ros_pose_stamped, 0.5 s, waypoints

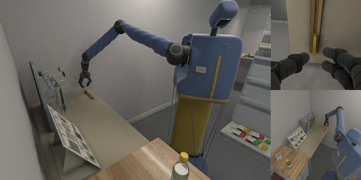R -62 -1160 914, -10 -19 -98, 80 -59 3, 24, tips 0 -24 177, 15 22 178, -15 22 178. Base. Camera 1246 -245 1582, -87 -23 -43, -26 96 2
pose: {position: {x: -0.0618, y: -1.1596, z: 0.9138}, orientation: {x: 0.889, y: 0.446, z: -0.086, w: 0.062}}
gripper: {position: 0.0238}
thumb: {thumb_x: 0.0000, thumb_y: -0.0241, thumb_z: 0.1765}
index: {index_x: 0.0152, index_y: 0.0221, index_z: 0.1779}
middle: {middle_x: -0.0152, middle_y: 0.0223, middle_z: 0.1783}
base: {forward: 0.0000, left: 0.0000, turn_left: 0.000}

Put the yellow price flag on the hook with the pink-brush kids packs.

pose: {position: {x: -0.0635, y: -1.1585, z: 0.8615}, orientation: {x: 0.892, y: 0.440, z: -0.088, w: 0.058}}
gripper: {position: 0.0239}
thumb: {thumb_x: 0.0000, thumb_y: -0.0247, thumb_z: 0.1764}
index: {index_x: 0.0152, index_y: 0.0222, index_z: 0.1778}
middle: {middle_x: -0.0152, middle_y: 0.0229, middle_z: 0.1782}
base: {forward: -0.0001, left: 0.0000, turn_left: 0.000}
